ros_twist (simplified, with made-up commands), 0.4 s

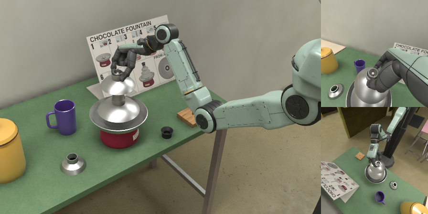R 790 116 329, 3 48 -88, 100 0 3, 25, tips 22 26 149, 19 86 150, 8 55 76, -14 52 68. Camera -256 853 1128, 59 -54 -60, -65 -76 5

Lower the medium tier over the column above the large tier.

twist: {linear: {x: 0.001, y: 0.001, z: -0.027}, angular: {x: 0.00, y: 0.00, z: 0.00}}
gripper: {position: 0.009}
thumb: {thumb_x: -0.004, thumb_y: 0.000, thumb_z: 0.000}
index: {index_x: -0.002, index_y: -0.002, index_z: 0.000}
middle: {middle_x: 0.000, middle_y: 0.000, middle_z: 0.000}
ring: {ring_x: 0.000, ring_y: 0.000, ring_z: 0.000}
